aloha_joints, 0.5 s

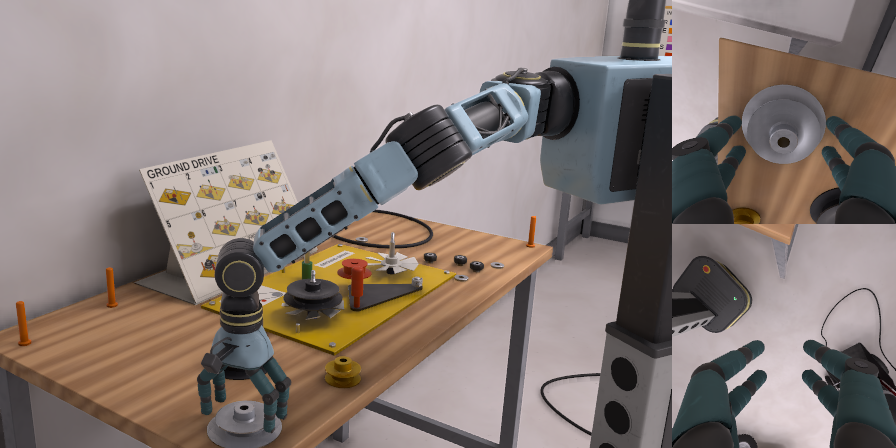R joints 92 92 -103 120 84 -80 70, 365 -389 166, 0 0 -100, 76 -65 0, 39, tips 19 -28 131, 19 28 131, -19 28 131, -19 -28 131. L joints 95 121 -134 57 -68 56 -29, 13 731 34, 0 0 -100, 75 66 0, 88, tips 19 52 131, 19 -52 131, -19 -52 131, -19 52 131. Torso joints 779. Base. Camera -865 1004 608, 86 -41 -30, -42 -91 2
[1.658, 2.115, -2.338, 1.000, -1.189, 0.978, -0.500, 0.78, 0.019, 0.052, 0.131, 0.019, -0.052, 0.131, -0.019, -0.052, 0.131, -0.019, 0.052, 0.131, 1.603, 1.601, -1.805, 2.100, 1.468, -1.398, 1.222, 0.35, 0.019, -0.028, 0.131, 0.019, 0.028, 0.131, -0.019, 0.028, 0.131, -0.019, -0.028, 0.131, 0.779, 0.000, 0.000, 0.000]

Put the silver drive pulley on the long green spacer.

[1.716, 2.099, -2.409, 0.961, -1.177, 0.958, -0.515, 0.72, 0.019, 0.047, 0.131, 0.019, -0.046, 0.131, -0.019, -0.046, 0.131, -0.019, 0.046, 0.131, 1.603, 1.600, -1.805, 2.100, 1.468, -1.399, 1.223, 0.35, 0.019, -0.028, 0.131, 0.019, 0.028, 0.131, -0.019, 0.028, 0.131, -0.019, -0.028, 0.131, 0.779, 0.000, 0.000, 0.000]
